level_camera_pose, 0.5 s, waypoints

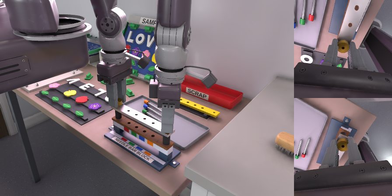R 53 343 494, 0 100 -1, -10 -1 -99, 24. L -85 343 615, 1 100 0, -55 0 -83, 26. Base. Camera 1239, 0 48 88, 100 -1 0
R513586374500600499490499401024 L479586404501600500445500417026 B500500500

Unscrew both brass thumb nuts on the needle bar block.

R513586374500600499508499400036 L479586404501600500462500408041
